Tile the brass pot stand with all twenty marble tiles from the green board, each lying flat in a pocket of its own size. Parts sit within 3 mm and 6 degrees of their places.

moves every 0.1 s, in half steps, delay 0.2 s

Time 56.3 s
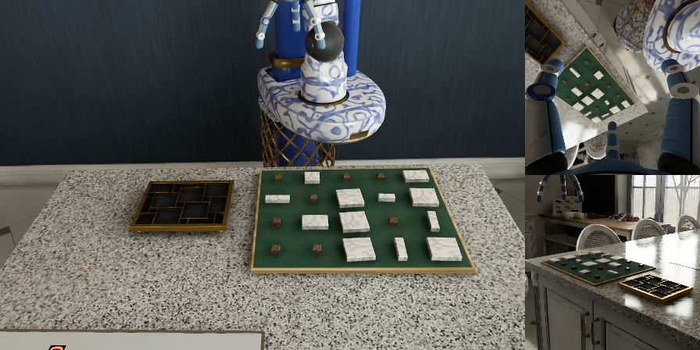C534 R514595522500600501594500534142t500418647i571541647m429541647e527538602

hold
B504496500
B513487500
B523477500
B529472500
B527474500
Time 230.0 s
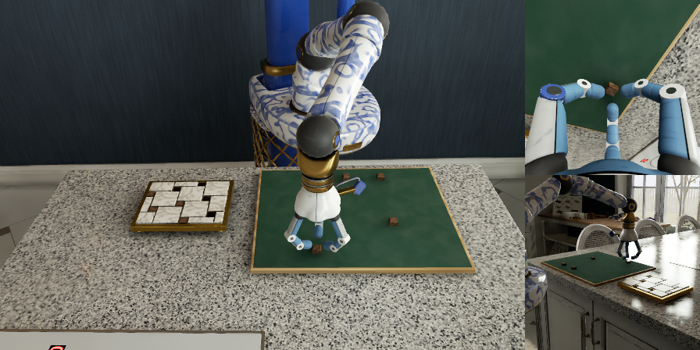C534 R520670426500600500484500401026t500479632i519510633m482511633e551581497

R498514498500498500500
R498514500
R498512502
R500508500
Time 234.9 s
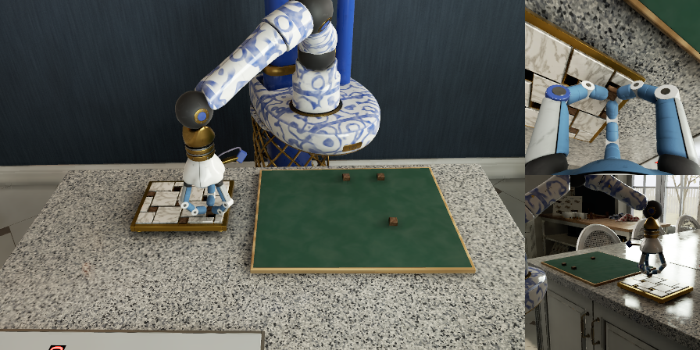C534 R463669456500600500495500400015t500484632i514508633m487507633e522573500

R500508500
R500508500
R500508500
R500506500
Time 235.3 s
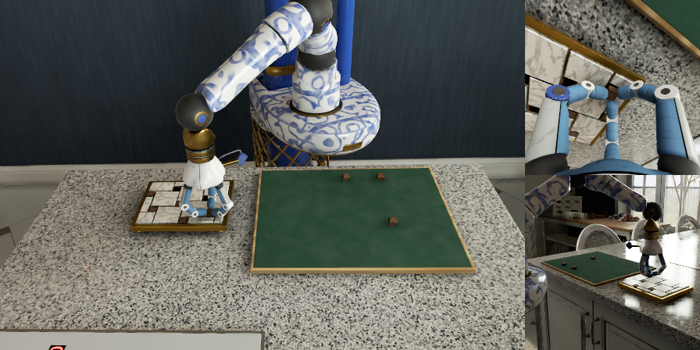C534 R463671456500600500493500400015t500484632i514508633m487507633e522573500

hold
hold
hold
Rt500503499i496498498m504499498
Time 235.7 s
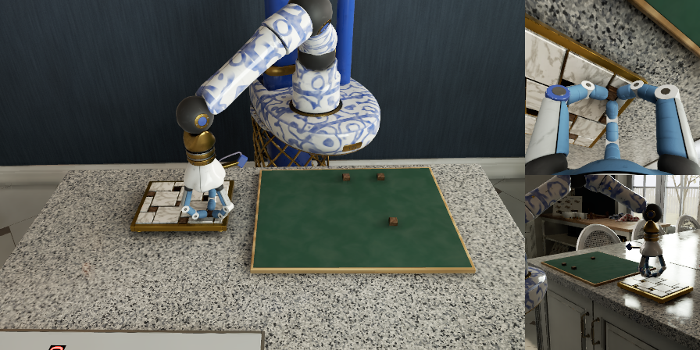C534 R463672456500600500493500400015t500484632i514508632m487507633e522574499

Rt500499500i499500500m501500500
Ri501501500m499501500
Rt500498500i502501500m498501500
Rt500497500i503502500m497502500
Rt500496500i504502500m495503500
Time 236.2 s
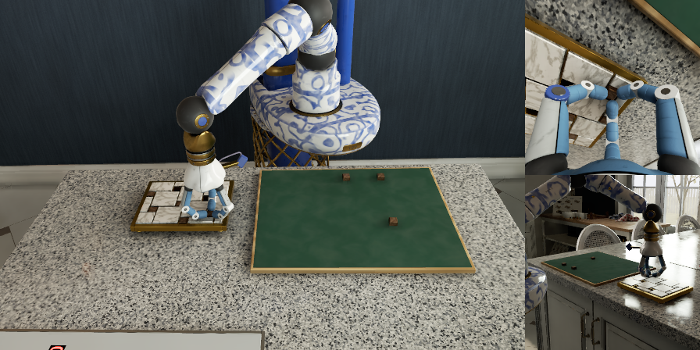C534 R463672456500600499493500400016t500483632i514508632m487507633e522574499

hold
hold
Rm499501500
hold
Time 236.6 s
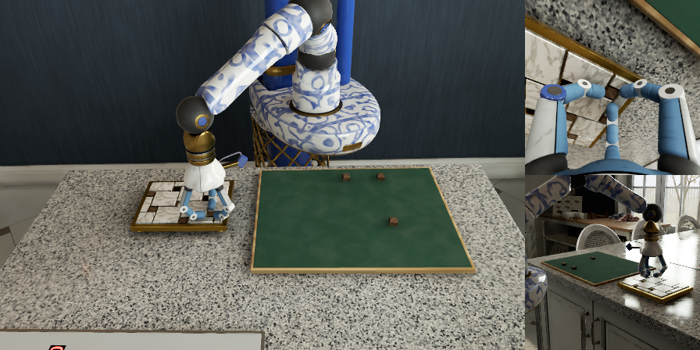C534 R463672456500600500493500400025t500479632i518510633m482510633e522574499

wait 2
R500490500
R502482500
R512472499
R526470499
R549474495500502500500
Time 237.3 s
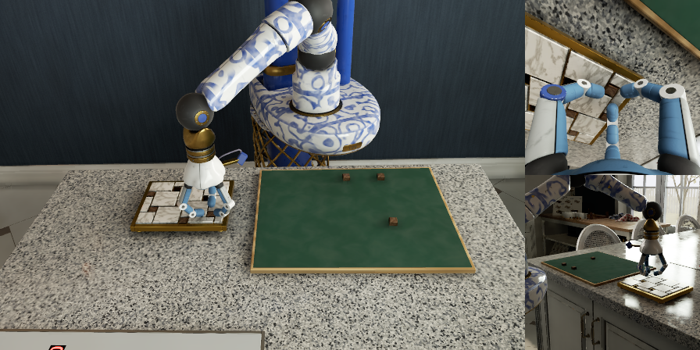C534 R463670456500600500493500400026t500479632i519510633m482510633e522573500

R571482493
R593490491e563480512
R604496488
R610500487502502498500
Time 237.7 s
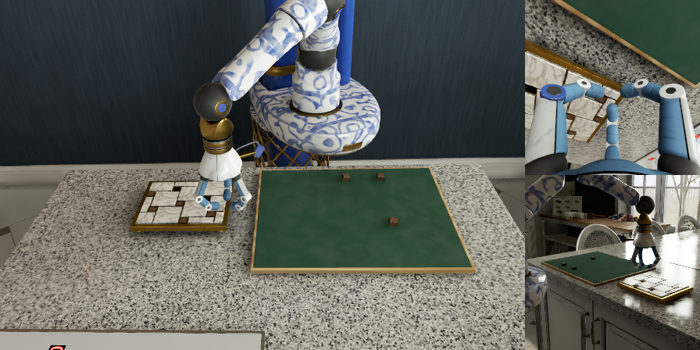C534 R474665455500600499492499400026t500479632i519510633m482510633e529568503

R610500489
R609500491
R610500489e562492520
R610500489e563498518
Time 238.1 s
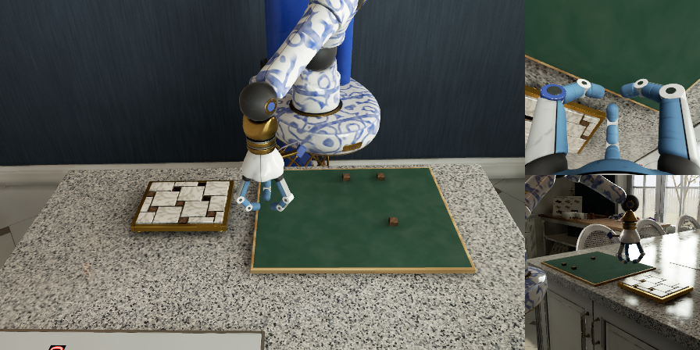C534 R497665452500600499491499400026t500479632i519510633m482510633e543564506

R610500489
R610500489502502500500
R610500489
R610500489
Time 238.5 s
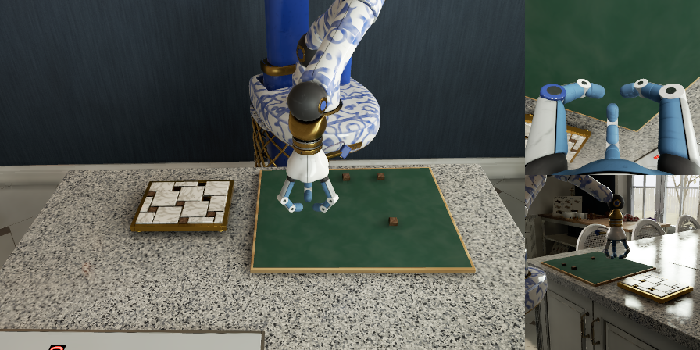C534 R520665450500600500491500400026t500479632i519510633m482510633e555563511

R610500489500500498500
R608500488e549512517
R606500488e549516515
R591510491
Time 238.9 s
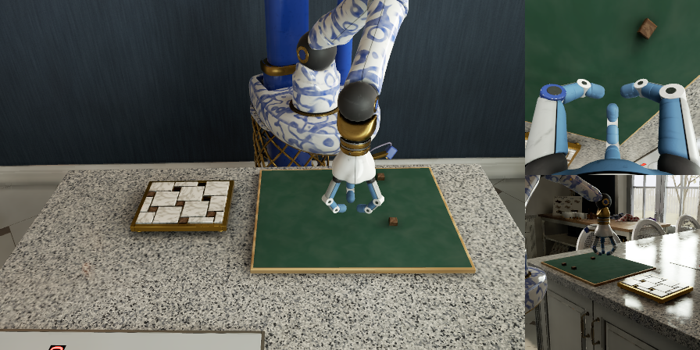C534 R543665448499600500490500401026t500479632i519510633m482510633e566564515

R571520495500502498500
R549524495
R530522497
R514512497
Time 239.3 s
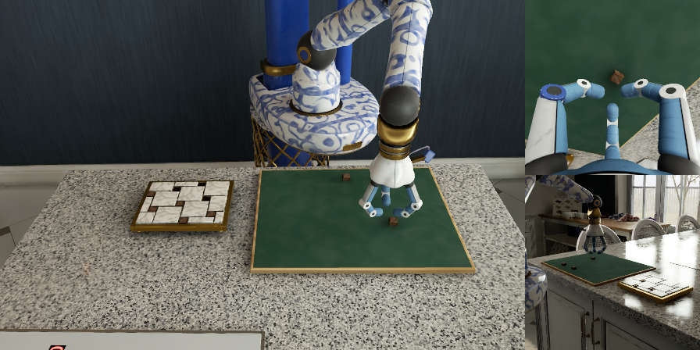C534 R560668446500600500489500401026t500479632i519510633m482510633e574568517

R504504500
hold
hold
R498504500500496500500
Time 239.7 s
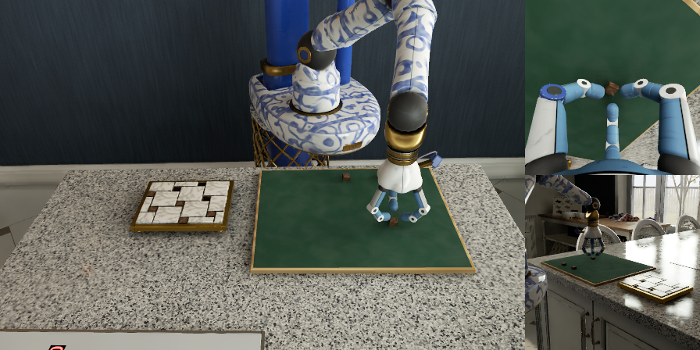C534 R563670446500600500489500401026t500479632i519510633m482510633e576570517

R498510500500494500500
R498514500500494500500
R498514500
R500512500
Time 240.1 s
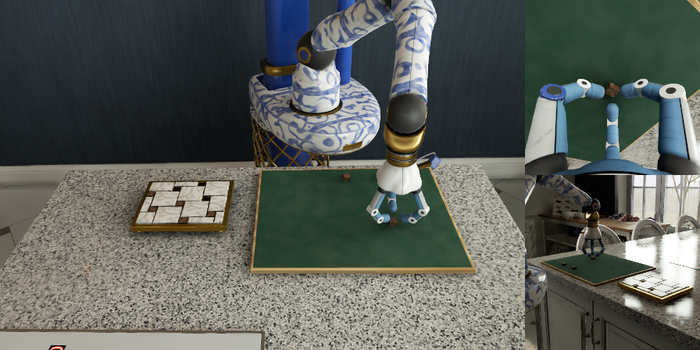C534 R563671446500600500492500400026t500479632i519510633m482510633e576570516

R500508500
hold
hold
Rt500503500i497499500m503498500
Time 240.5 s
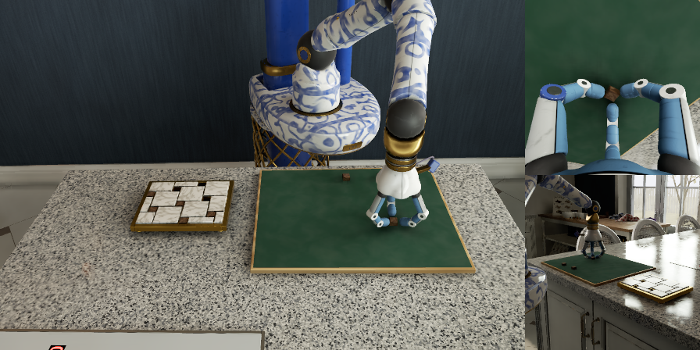C534 R563674446500600500493500400026t500479632i519510633m482510633e576571515

Rt500505500i495498500m505497500
hold
Rt500504500i496498500m505497499
Rt500503500i496497500m505497499
Rt500504500i499500500m501500500
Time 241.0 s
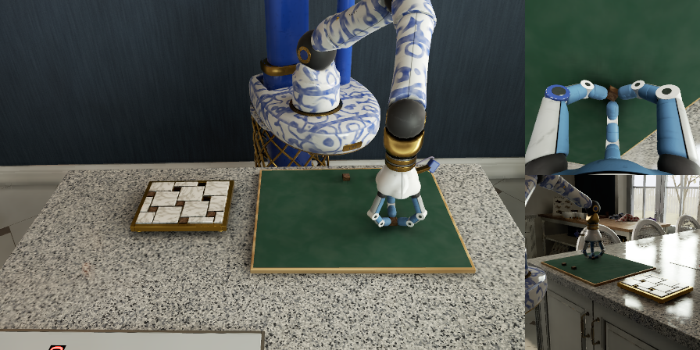C534 R563674446500600500493500400017t500484632i514508633m486508633e576571515

Rt500500499i498499498m502499498
Rt500502498i495497496m505497496
Rt500503496i492495494m508495494
Rt500504497
Rm508496495
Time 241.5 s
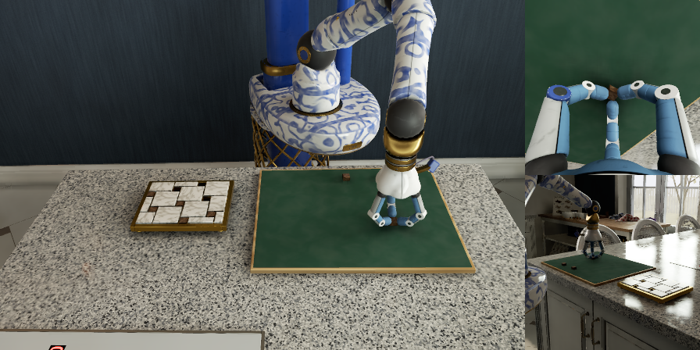C534 R563674446500600500493500400015t500484632i514508633m487507633e576571515

hold
Ri491497495
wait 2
R500492500
R498482500
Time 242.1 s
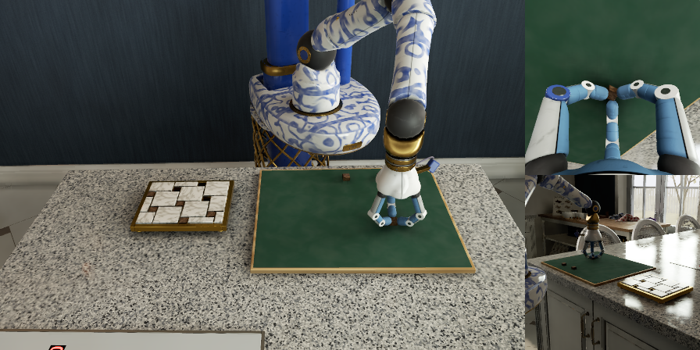C534 R563674446500600500493500400015t500484632i514507633m487507633e576571515

R488472503
R475468508
R448468513
R424472519e473474507
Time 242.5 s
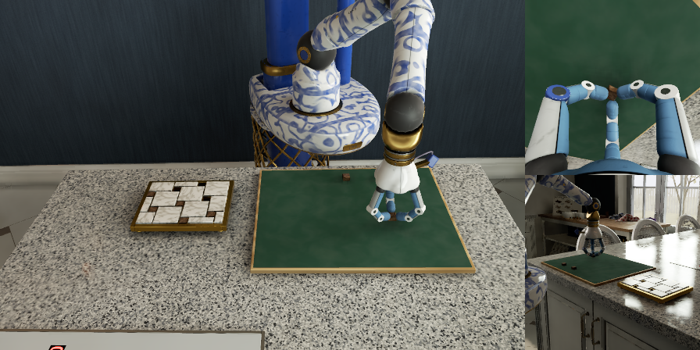C534 R561670446500600500493500400015t500484632i514507633m487507633e575569516

R403482523
R393494526
R387498527500498502500
R385500527
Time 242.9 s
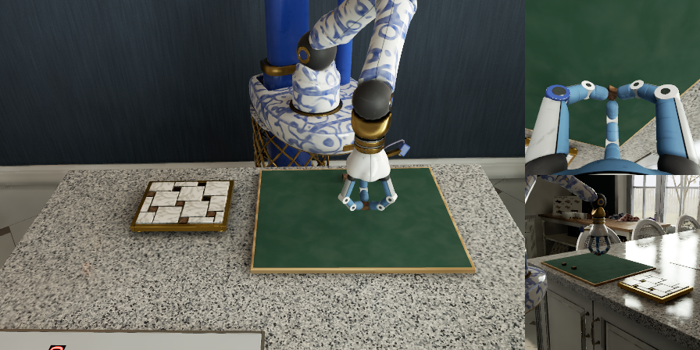C534 R545665450501600500493500400015t500484632i514507633m487507633e569564518

R387500529
R387500527e451494485
R387500529e451496485
R387500529e447498483
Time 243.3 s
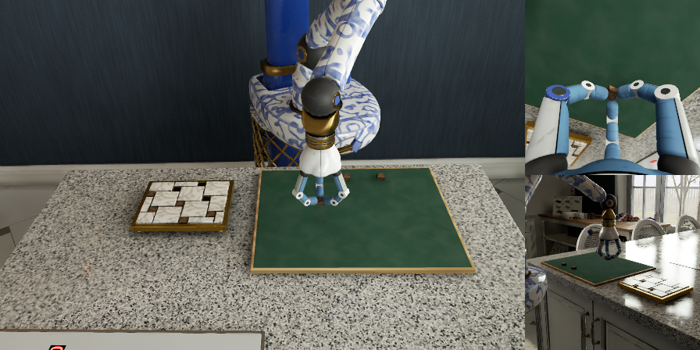C534 R521665456500600500494500400015t500484632i514507633m487507633e558560516

R385498529e443500482
R385498527e441504482
R387500527500498502500e439508484
R387500529e437510484
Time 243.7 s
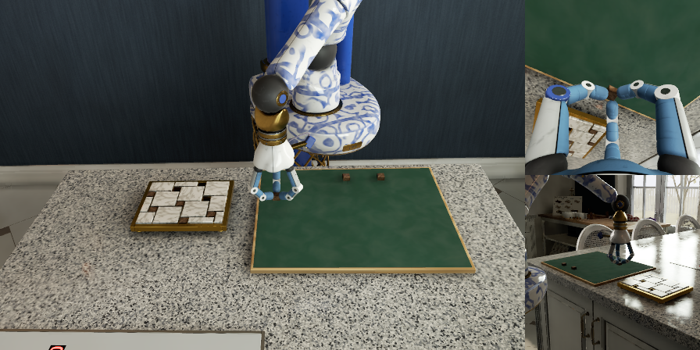C534 R497665462500600500494500400015t500484632i514507633m487507633e546559512

R387500529e435512484
R389500527e435516486
R405504525e441518488
R426506519e453516491
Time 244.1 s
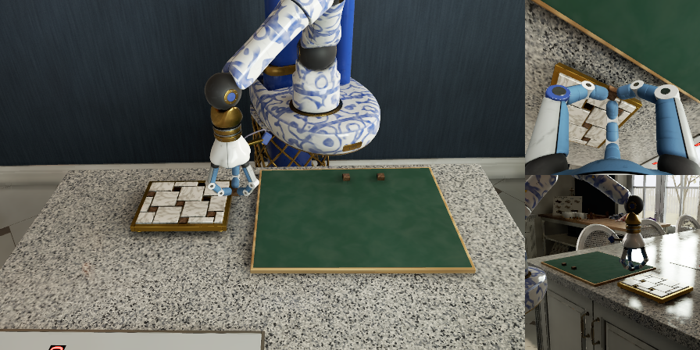C534 R474665468500600500495500400015t500484632i514507633m487507633e533561508

R451512511e467514491
R469520507e479514490
R486518503e489510493
R496512502e496506498
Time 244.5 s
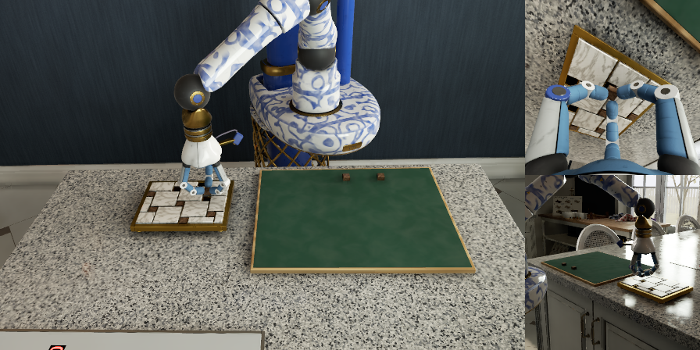C534 R460667471500600500495500400015t500484632i514507633m487507633e522565506

Re500502500
hold
hold
hold
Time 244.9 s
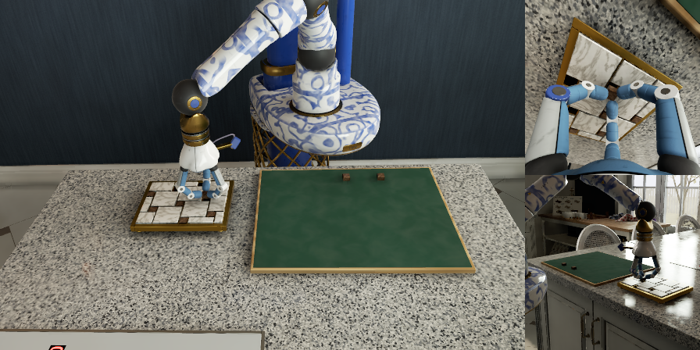C534 R458669471500600500495500400015t500484632i514507633m487507633e521567505

R500504500
R500510500500502500500
R500510500
R500508500
R500506500
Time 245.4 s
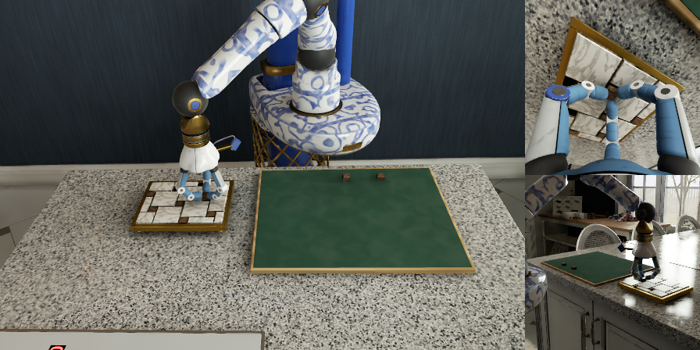C534 R458671471500600500494500400015t500484632i514507633m487507633e520567505

R500506500
R500504500
hold
hold
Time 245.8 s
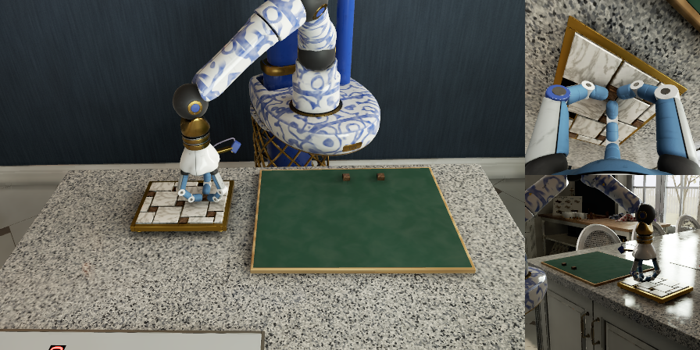C534 R458672471500600500494500400015t500484632i514507633m487507633e520568504

R500500500t500503498i493498496m506497496
Rt500501500i497499499m502499499
Rt500499500i501500500m499500500
Rt500498500i501501500m499501500
Rt500497500i502501500m498501500
Rt500496500i504503500m495503500
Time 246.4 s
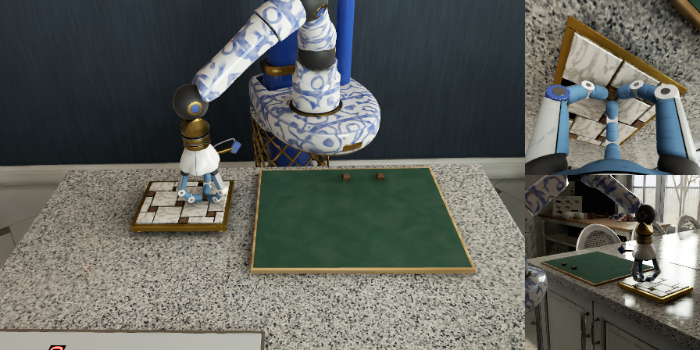C534 R458672471500600500494500400015t500484632i514507633m487507633e520568504

hold
Rt500498500
Ri501501500
hold
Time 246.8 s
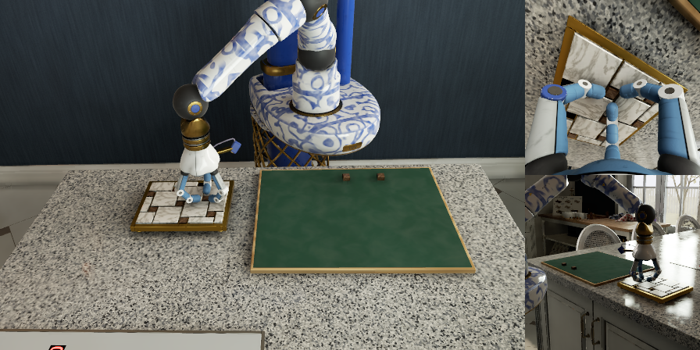C534 R458672471500600500494500400024t500480632i518510633m482510633e520568504

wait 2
R500490500
R502482500
R510474503
R523470506
R547474511
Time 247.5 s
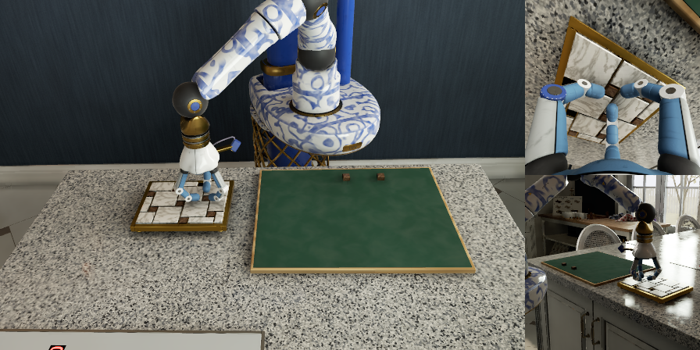C534 R458670471500600500494500400026t500479632i518510633m482510633e520567505

R569482515500498500500e550466525
R589490517e559464530
R601496520500498498500e563464536
R606500522500496498500
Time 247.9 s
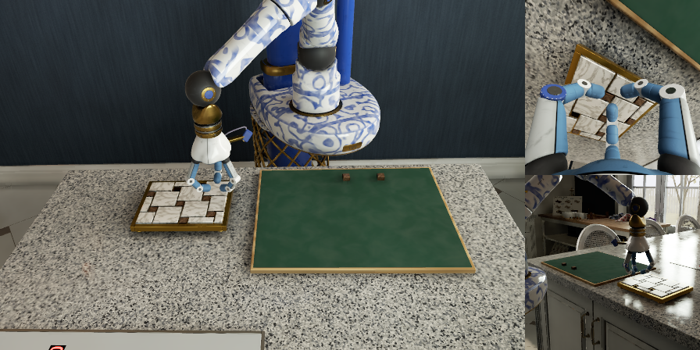C534 R467665473500600500494500400026t500479632i518510633m482510633e527561509

R606500522
R606500522
R604500522502498498500
R604500522e550478547
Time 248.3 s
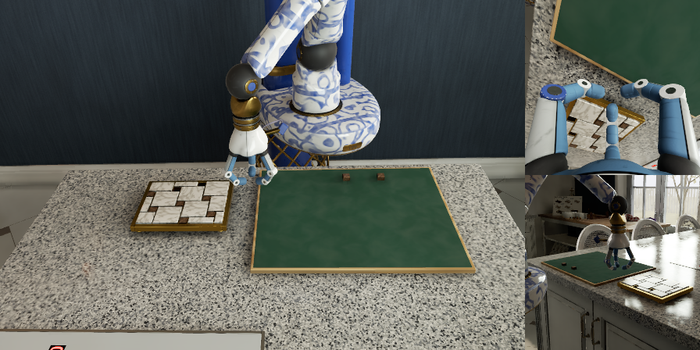C534 R489665478500600499496499400026t500479632i518510633m482510633e540553518

R607500520502498498500e550482547
R607500520502496500500e543482548
R604500522e535484550
R604500522500498498500e533486549
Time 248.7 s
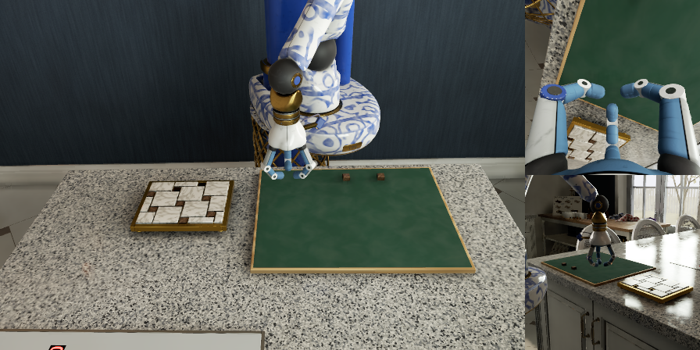C534 R511665482500600499498499400026t500479632i518510633m482510633e550548529

R602502522500498498500
R589508519
R571516515502498498500
R547522511
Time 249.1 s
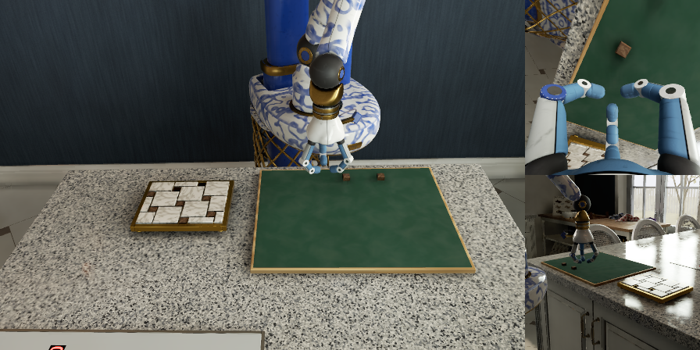C534 R533665487499600499500499400026t500479632i518510633m482510633e558545539

R529522507500498498500
R512512503
hold
R500500500
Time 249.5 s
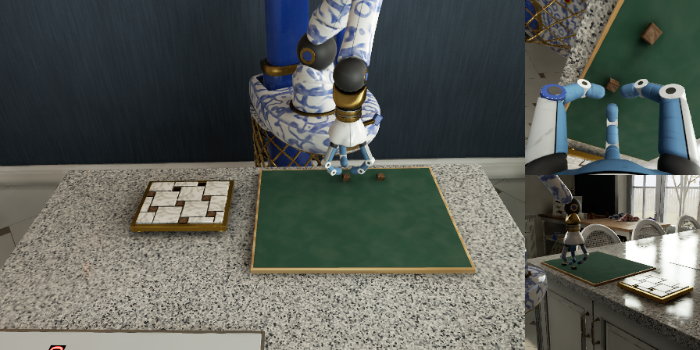C534 R544669490499600500501500400026t500479632i518510633m482510633e562546541

hold
hold
R500504500
R500510498500498500500
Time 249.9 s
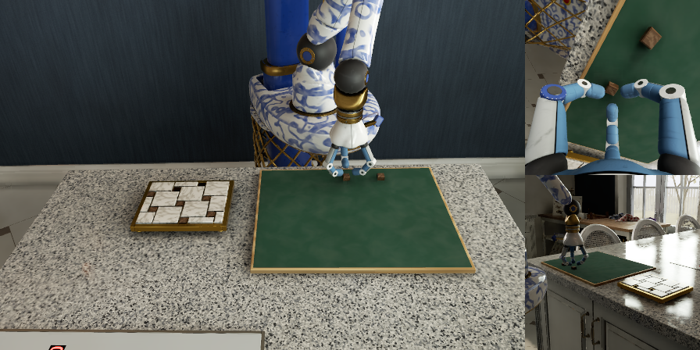C534 R544670490500600500501500400026t500479632i518510633m482510633e562546541

R500514498
R498514500
R500512502
R500508500
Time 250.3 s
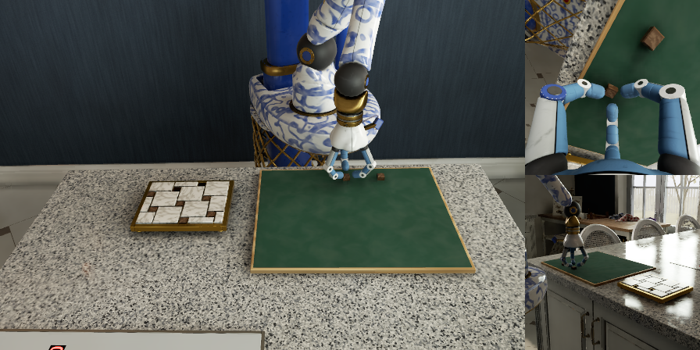C534 R544672489500600500502500400026t500479632i518510633m482510633e562547539

hold
hold
hold
Rt500505501i495498500m505498500
hold
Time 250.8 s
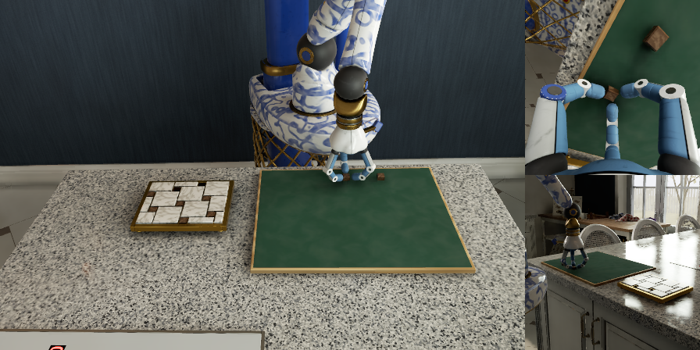C534 R544673490500600500502500400026t500479632i518510633m482510633e563547537

Rt500505500i495497500m505498500
Rt500505500i495497500m505497500
Ri495497500m505497500
Rt500500499i498499499m502499499
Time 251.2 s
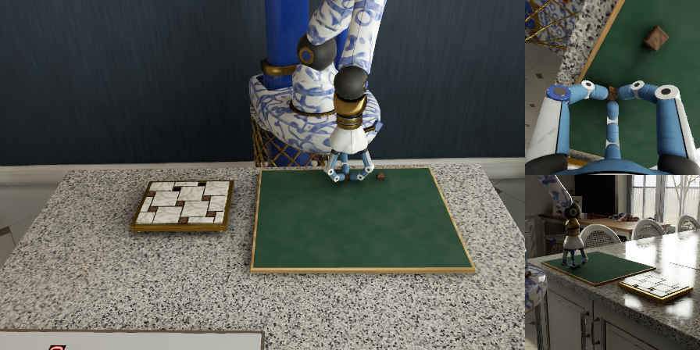C534 R544673490500600500502500400016t500484633i514508633m486508633e563547537

Rt500502497i495497496m505497496
Ri495497495m505497495
hold
Rt500503498i494497496m506497496
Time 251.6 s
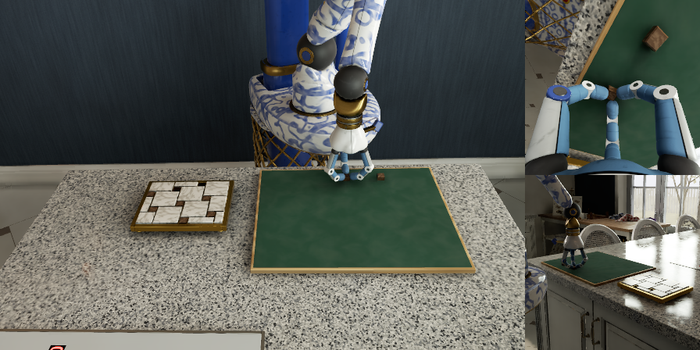C534 R544673489500600500502500400015t500484633i513508633m486508633e563547538

Rt500504498i493497496m507497496
Rt500504497i493496495m507496495
Rt500505497i492496495m508496495
R500496500
R500488500
R494478499
R482470500
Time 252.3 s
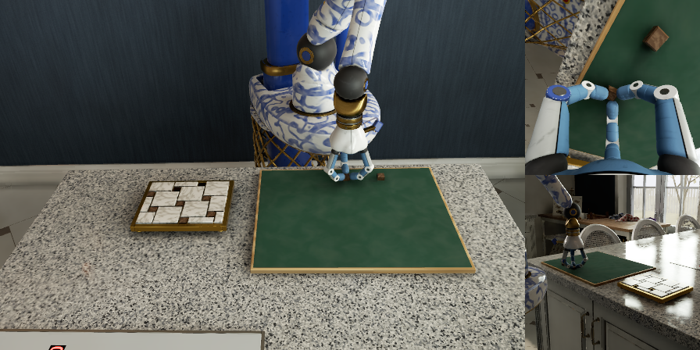C534 R544673490500600500502500400015t500484632i513508633m486508633e563547538

R462468498
R436470496500502500500e476490502
R412480493
R396490492
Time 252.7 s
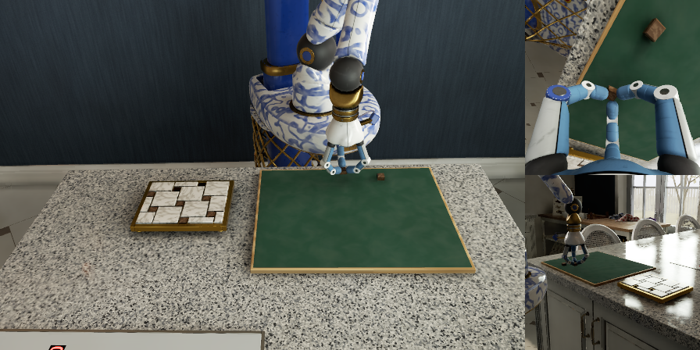C534 R540668489500600499502499400015t500484632i513508633m486508633e559545541

R386498491500502502500
R384500493
R386500493500502502500
R384500493e461520450
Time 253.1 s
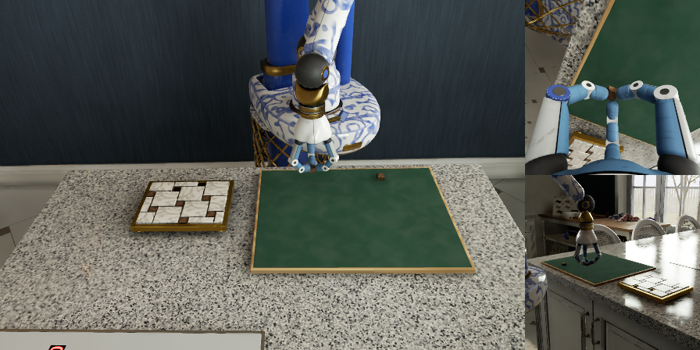C534 R520665488501600500500500400015t500484632i513508633m486508633e552544536

R386500491500502502500
R386498491
R386498493500502502500
R386500493
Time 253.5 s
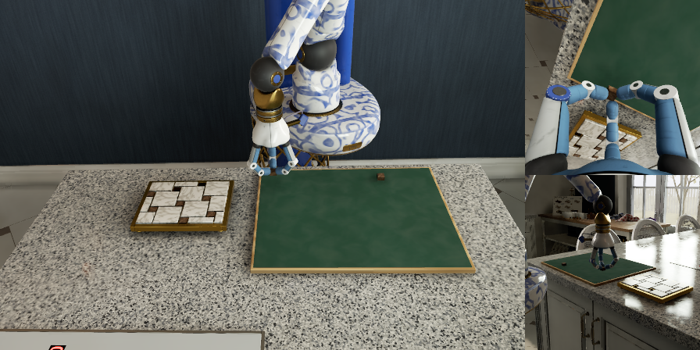C534 R496665486501600500499500400015t500484632i513508633m486508633e543548525

R386500493500504502500
R386500493e438538460
R386500493498502502500e435540464
R386500493e429542469
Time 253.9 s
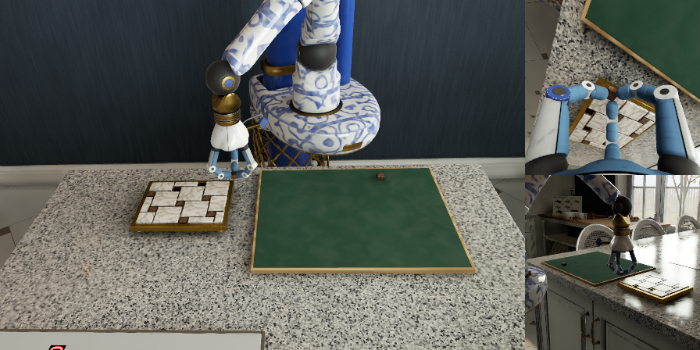C534 R472665484501600501498501400015t500484632i513508633m486508633e530554516

R396500494498502502500
R414504494
R438510494
R460518496
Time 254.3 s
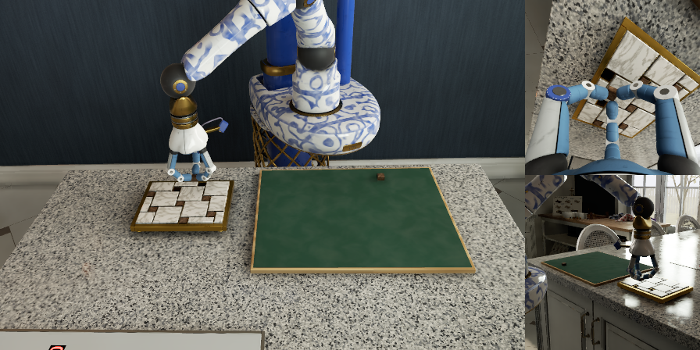C534 R449665483501600500496500400015t500484632i513508633m486508633e515563509

R478518498
R492514499500502502500
R500508500
hold
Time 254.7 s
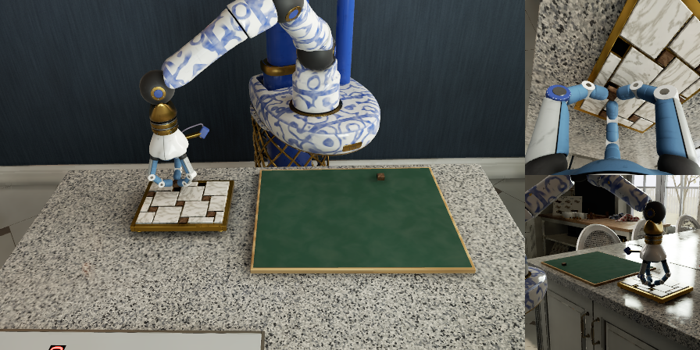C534 R439668482500600500496500400015t500484632i513508633m486508633e507569507

hold
hold
R500504500500504500500
R498508500500508500500
R498510500
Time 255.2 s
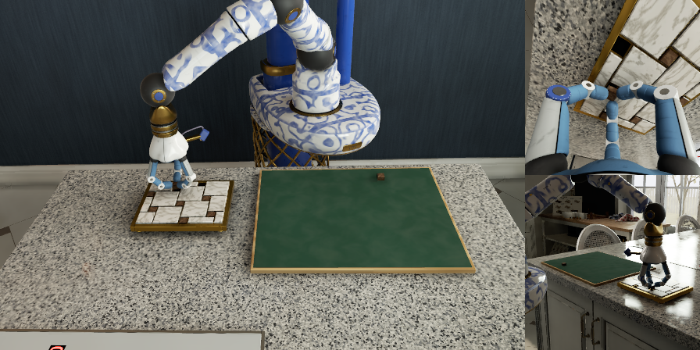C534 R439669482500600500495500400015t500484632i513508633m486508633e507569507

R500508500
R502508500
R500506500
R500504500t500504498i492496494m509496494
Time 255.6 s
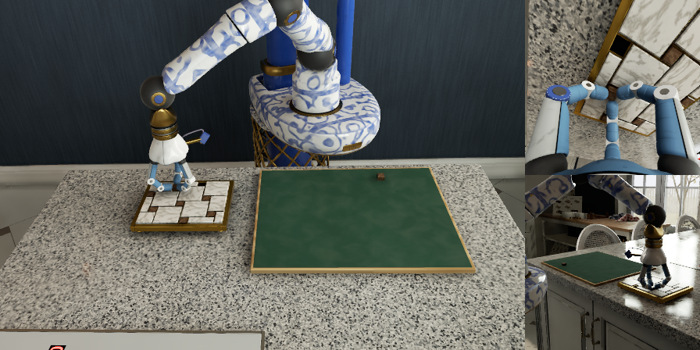C534 R439671482500600500492500400015t500484632i513508633m486508633e507570506

hold
hold
hold
Rt500502499i496498497m505498497
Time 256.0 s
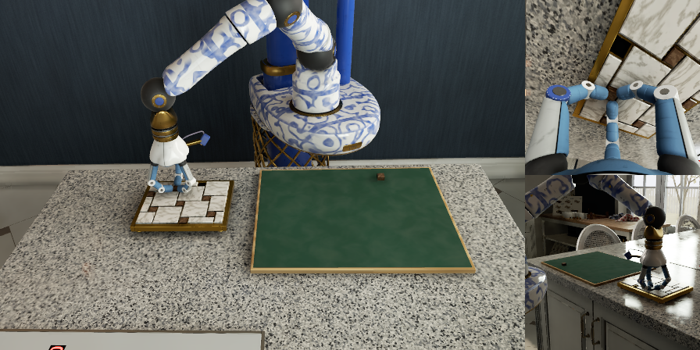C534 R439672482500600500492500400015t500484633i513507633m486507633e507570506

Rt500500499i499500500m501500500
Rt500499500i501501500m499501500
Rt500498500i502501500m498501500
Rt500497500i503502500m497502500
